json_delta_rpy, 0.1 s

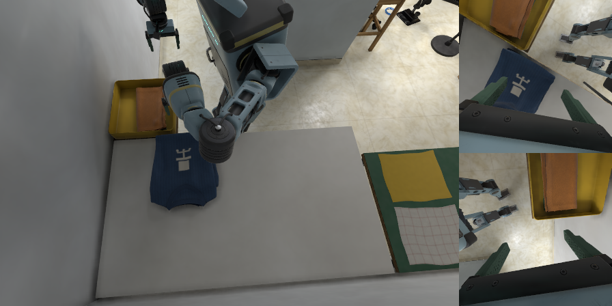R 273 -193 301, 7 -1 -100, 98 -18 7, 110. L 305 154 301, 8 0 -100, -100 3 -8, 110. Base. Camera 328 693 1114, -14 -32 -94, -92 39 1

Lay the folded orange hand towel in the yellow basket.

{"done": true}
